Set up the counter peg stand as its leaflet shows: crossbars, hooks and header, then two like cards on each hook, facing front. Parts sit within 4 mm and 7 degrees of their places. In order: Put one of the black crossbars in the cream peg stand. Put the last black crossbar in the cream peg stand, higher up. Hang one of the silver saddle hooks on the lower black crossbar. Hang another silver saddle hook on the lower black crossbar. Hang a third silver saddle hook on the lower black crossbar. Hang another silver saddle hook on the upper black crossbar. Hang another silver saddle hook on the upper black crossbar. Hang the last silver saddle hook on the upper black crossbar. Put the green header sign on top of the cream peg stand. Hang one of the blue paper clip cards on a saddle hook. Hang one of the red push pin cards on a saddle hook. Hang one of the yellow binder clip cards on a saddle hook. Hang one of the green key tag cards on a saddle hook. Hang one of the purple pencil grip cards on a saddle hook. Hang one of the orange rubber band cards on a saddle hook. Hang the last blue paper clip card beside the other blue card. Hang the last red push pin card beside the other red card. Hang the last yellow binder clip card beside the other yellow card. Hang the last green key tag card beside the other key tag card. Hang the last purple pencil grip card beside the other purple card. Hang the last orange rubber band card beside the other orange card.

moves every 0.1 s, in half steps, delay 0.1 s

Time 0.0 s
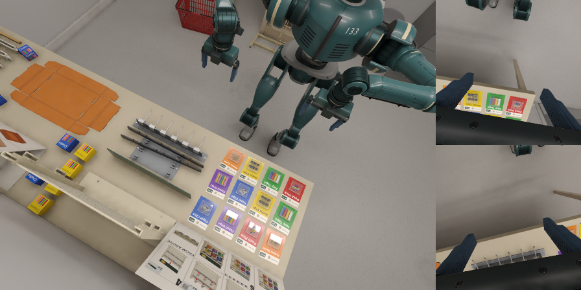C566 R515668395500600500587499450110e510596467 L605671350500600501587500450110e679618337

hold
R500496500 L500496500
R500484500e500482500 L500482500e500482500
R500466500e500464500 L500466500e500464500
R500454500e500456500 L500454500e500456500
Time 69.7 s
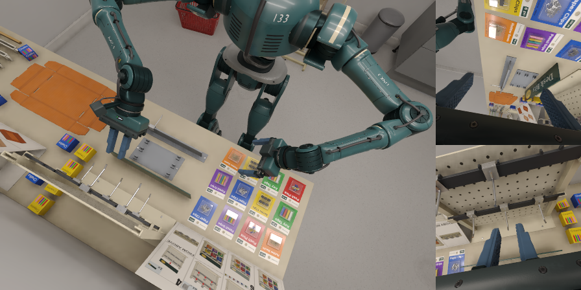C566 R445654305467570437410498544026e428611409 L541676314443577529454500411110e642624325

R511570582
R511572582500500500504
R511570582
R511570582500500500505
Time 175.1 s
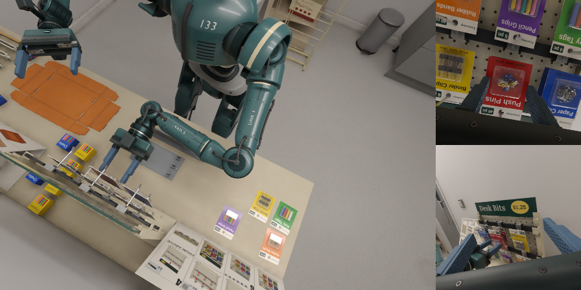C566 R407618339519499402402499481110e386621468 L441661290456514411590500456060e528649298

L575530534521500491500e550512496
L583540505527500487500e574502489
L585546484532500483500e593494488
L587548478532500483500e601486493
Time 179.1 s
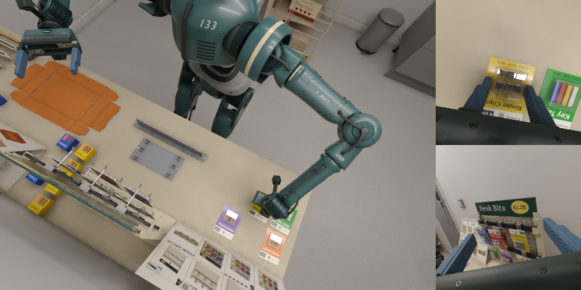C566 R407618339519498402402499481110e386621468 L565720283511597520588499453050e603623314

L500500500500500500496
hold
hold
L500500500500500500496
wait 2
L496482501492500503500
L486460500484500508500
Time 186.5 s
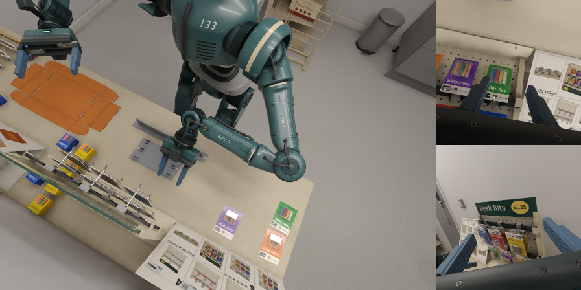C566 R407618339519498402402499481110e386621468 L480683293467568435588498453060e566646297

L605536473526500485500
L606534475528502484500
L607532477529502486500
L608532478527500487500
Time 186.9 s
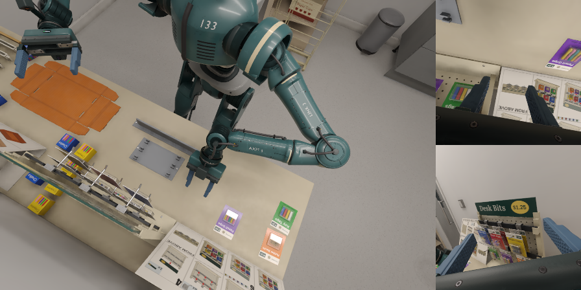C566 R407618339519498402402499481110e386621468 L503691287475583451588498452060e590633304

L608530478526500485503
L608528481528500484500
L609526483529500486500
L610526484527502487500
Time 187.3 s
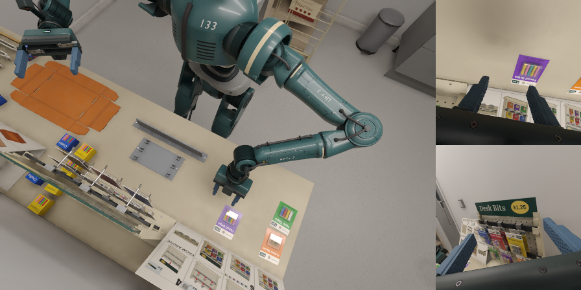C566 R407618339519498402402499481110e386621468 L529699282486595472587499451063e606619317

L611526486526502485500
L611524486528502484500
L609524487528502484500
L611524486528500484503
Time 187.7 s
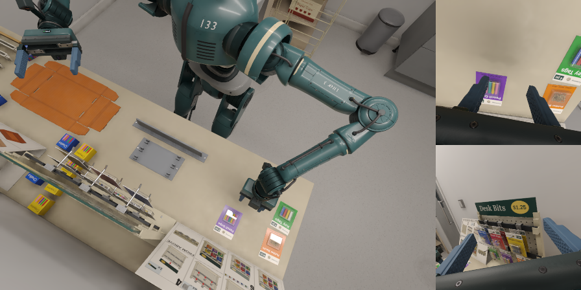C566 R407618339519498402402499481110e386621468 L550703278495599490587499450063e609615321

L611524486528500484500
L608522486526502485500
L598520488524502486500
L578516491519502489500
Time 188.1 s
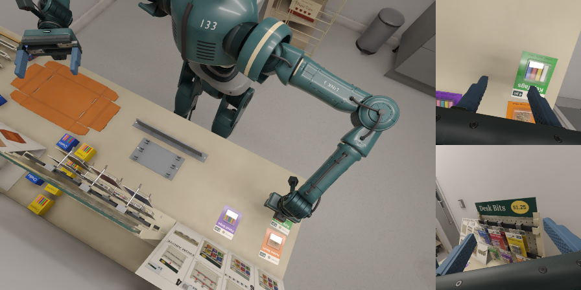C566 R407618339519499402402499481110e386621468 L574708275506599510586500450066e609615321

L550510493512500492500
L522504497505500497500
hold
hold
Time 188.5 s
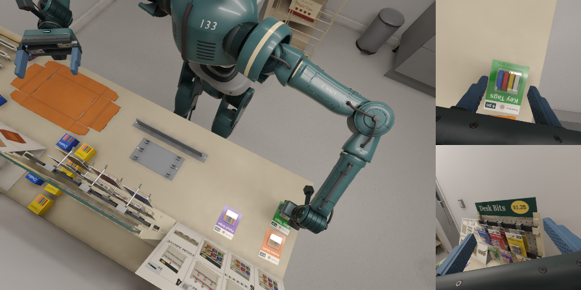C566 R407618339519499402402499481110e386621468 L586711273511597520586501449066e608617319

hold
hold
L498522497501498497500
L498542497499498496496
L498544497499498498500
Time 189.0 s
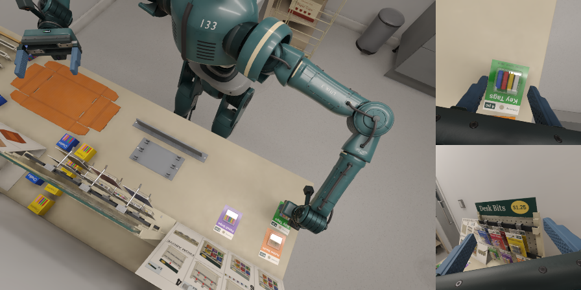C566 R407618339519498402402499481110e386621468 L586713273512597520586500450066e607618318

L502532499499498498496
L501518502500500500500
hold
hold
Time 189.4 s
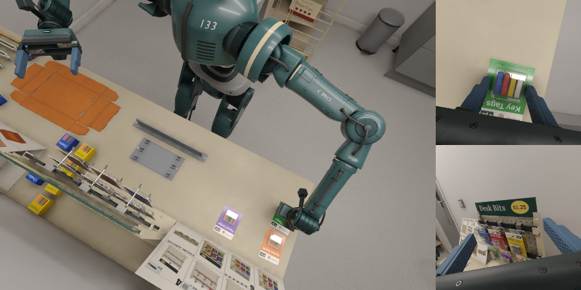C566 R407618339519498402402499481110e386621468 L586720273513597520587499451058e605621316

L499500498500500500496
hold
L500500500500500500496
hold
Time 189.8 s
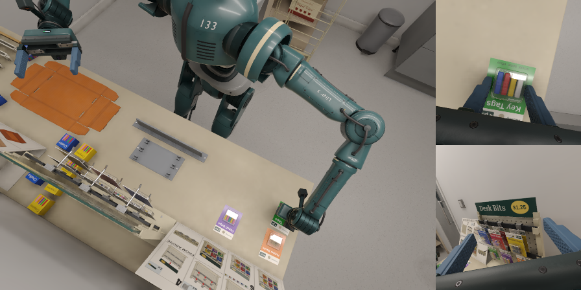C566 R407618339519498402402499481110e386621468 L586720273512597520587499450050e605622316

L500500500500500500496
hold
L500500500500500500496
hold
hold
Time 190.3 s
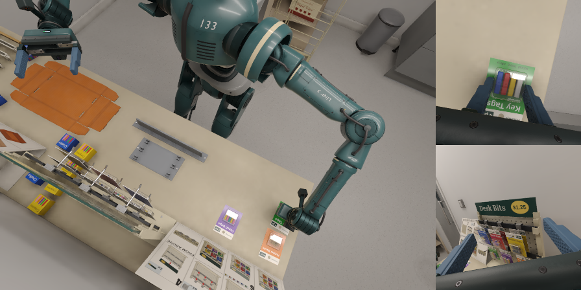C566 R407618339519498402402499481110e386621468 L586720273512597520587499451049e605622316

L496480501492500503500
L487462499484500508500
L474452498474500512500
L456452496471500514500e529464540
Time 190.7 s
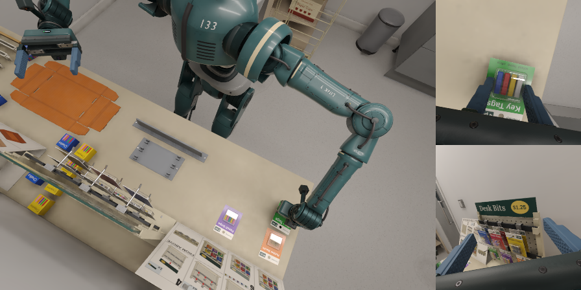C566 R407618339519498402402499481110e386621468 L584715273509599512587498451049e607617319

L435460493471500517500e523478535
L418472492469500518500e511484519
L412480494468500517500
L412480494469500518500
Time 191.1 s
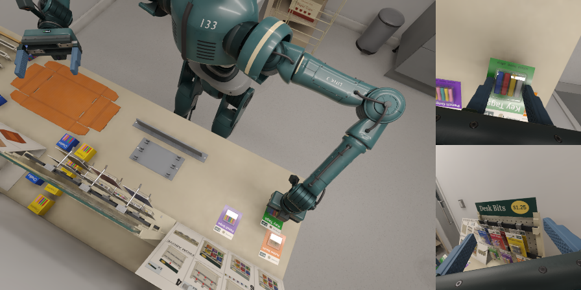C566 R407618339519499402402499481110e386621468 L566706271495599485587497451049e612611326

L413480493469500518500
L412482494468500517500
L411482497468500517500
L412482498469500518500
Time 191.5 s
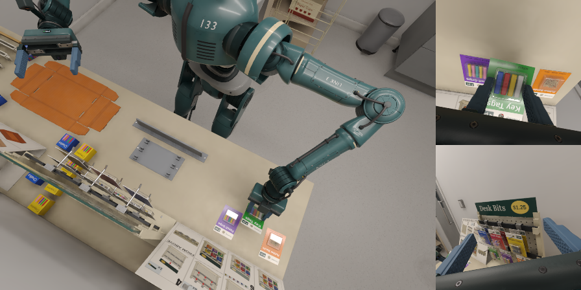C566 R407618339519498402402499481110e386621468 L547702270482591462588497452049e611612324

L413484500469500518500
L416486501469500518500
L416486501468498517500
L416486503468498517500
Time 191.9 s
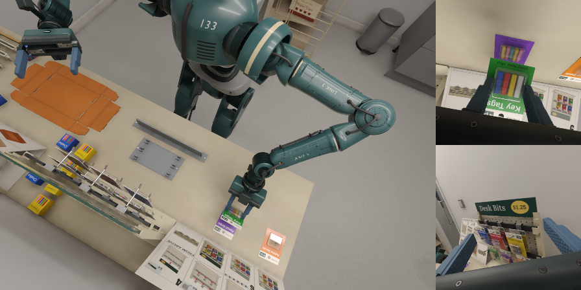C566 R407618339519499402402499481110e386621468 L529699271471577443588498453049e607619318

L416486503466500518500
L418488507466500518500
L418488507469500518500
L419488508469500518500e441560462
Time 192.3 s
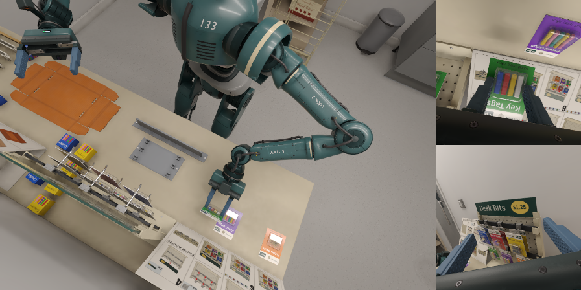C566 R407618339519499402402499481110e386621468 L513696272464559428589498454049e600627312

L419490508468500517500e433564465
L419488508466500518500e431566472
L421490512468500517500
L422490513469500516500
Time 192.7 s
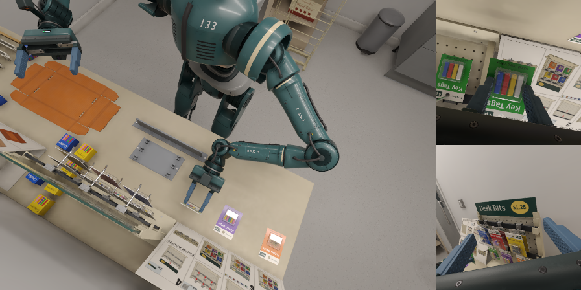C566 R407618339519499402402499481110e386621468 L493694274457531415589499455049e582645303

L436490512476500514500
L453492509481500511500
L474496505489500505500
hold
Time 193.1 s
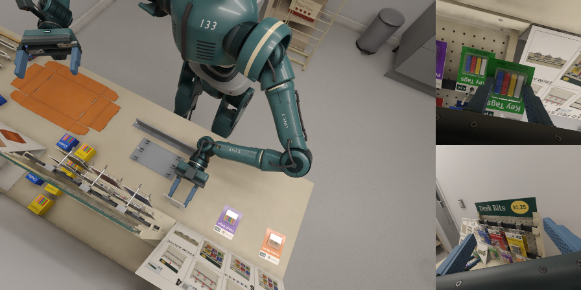C566 R407618339519499402402499481110e386621468 L482692276456515412589500455049e572654303

hold
hold
L473498511
L443498523e446526495
L431498527e431530498
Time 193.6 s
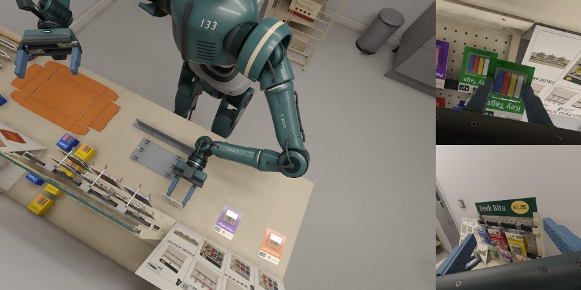C566 R407618339519498402402499481110e386621468 L480692277455515412589500455049e570655303

L435498524498500501500e436526502
L454498514
L474500501
L485502488
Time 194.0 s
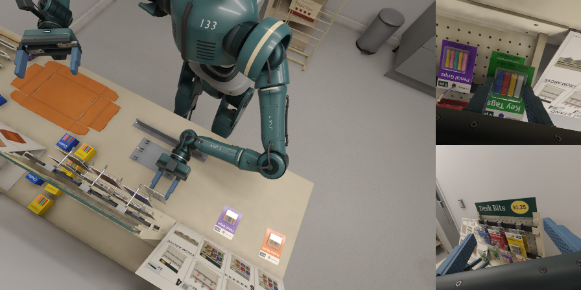C566 R407618339519498402402499481110e386621468 L467692282456514411589500455049e557661303

L489504483
L489506481
L490508478
L491508479
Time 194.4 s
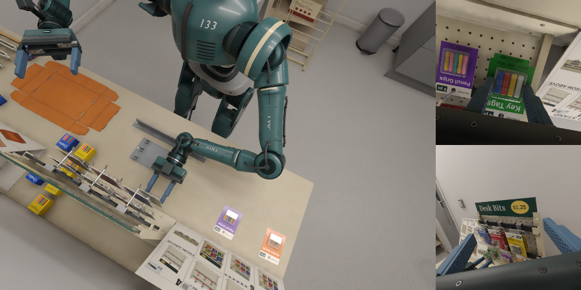C566 R407618339519498402402499481110e386621468 L464693279456514412589500455049e555661303

L492504481
L495500489
L498500497
hold
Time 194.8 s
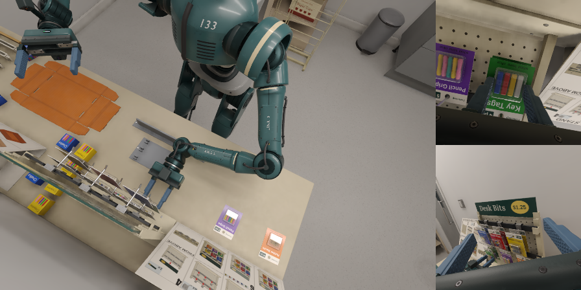C566 R407618339519498402402499481110e386621468 L462694275455514412589500455049e554661303

hold
hold
hold
L499500503
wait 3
L500500500500500500511
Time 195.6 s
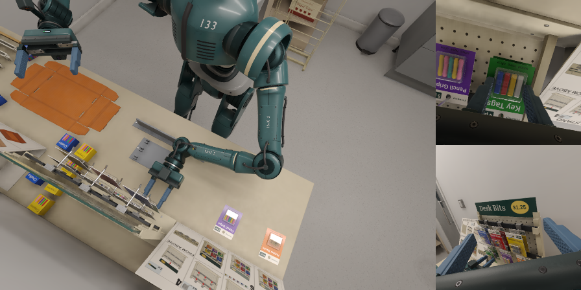C566 R407618339519498402402499481110e386621468 L462694275455514412589500455049e554661303

hold
hold
hold
L506500513
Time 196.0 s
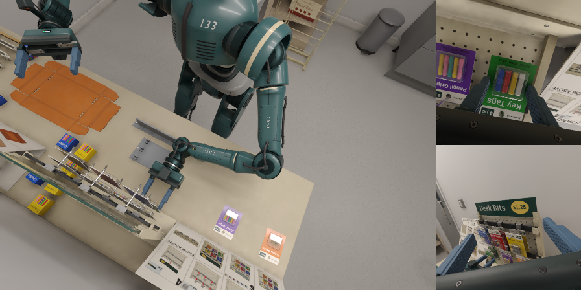C566 R407618339519498402402499481110e386621468 L462694275455514412589500455060e554661303

L518500534e506502501
L534502547508498497500
L552504545518498491500
L561508527527500487500
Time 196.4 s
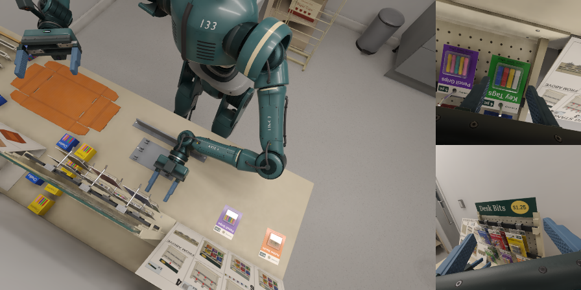C566 R407618339519498402402499481110e386621468 L467694283456519412590500455060e556661303

L557508503531500484500
L552508487532500483500
L549510484535500484500e550446488
L550508481535500484500
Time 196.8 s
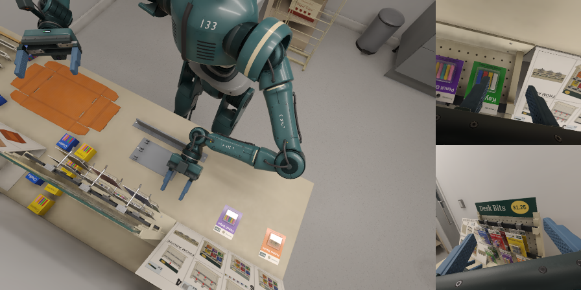C566 R407618339519498402402499481110e386621468 L481696283460547421589500455060e571651301

L551508483535500481500
L551510483535500481500
L549510484535498484500
L550512486535498484500
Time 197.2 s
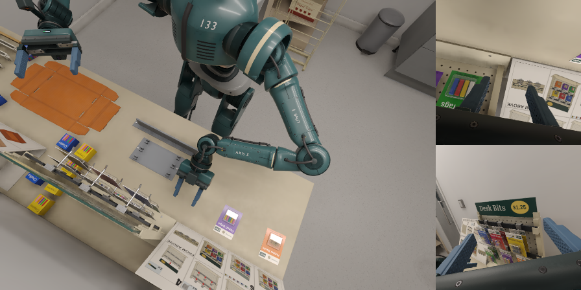C566 R407618339519498402402499481110e386621468 L492698279468571437589500455060e581640301

L550514486534500482500
L552512484534500482500
L553514486535500484500
L552516487537500483503
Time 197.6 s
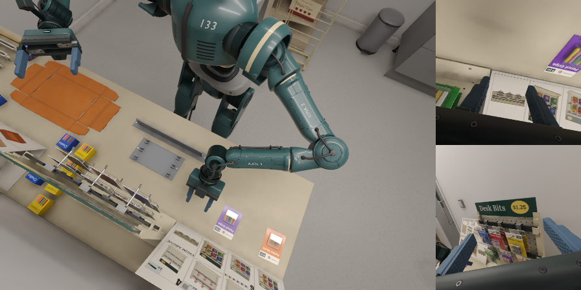C566 R407618339519498402402499481110e386621468 L502700276478586455589499455060e586635302

L552518487535500481500
L552518487534500482500
L553520489535498484500
L553520489535498484500
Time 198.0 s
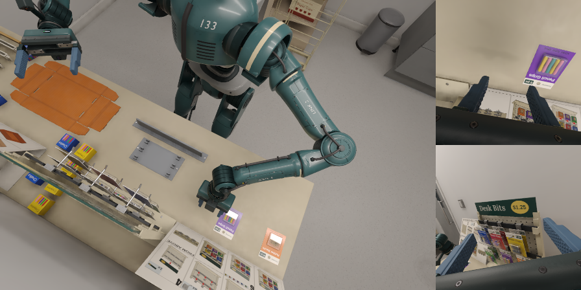C566 R407618339519498402402499481110e386621468 L513704273490597479589500454063e589631303

L553520489534500482500
L551518490534500482503
L550518488534500482500
L545516489531500484500
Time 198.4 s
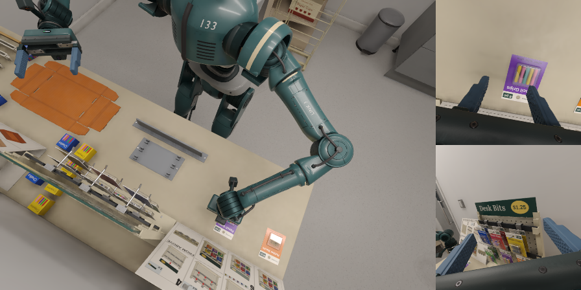C566 R407618339519498402402499481110e386621468 L526709270504600508589500455063e586632302

L538512492526500488500e478504488
L524508496516500492500
L511504498507500496500
hold
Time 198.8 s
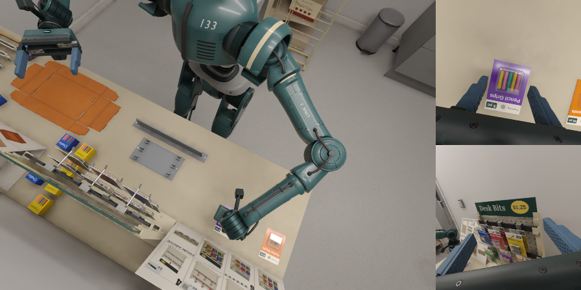C566 R407618339519499402402499481110e386621468 L531711269510597521589501454066e583633300

hold
hold
hold
L502522499
L502542496500500500496
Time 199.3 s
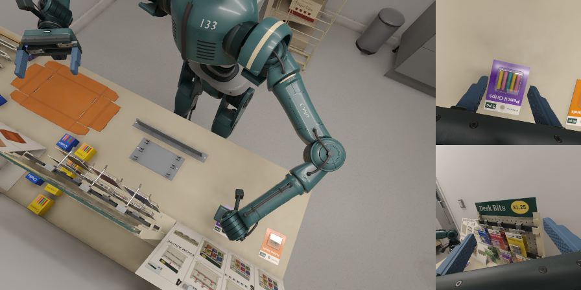C566 R407618339519498402402499481110e386621468 L531711269511597521589500454066e582633300

L501542497
L500532500499500498496
L500518500
hold
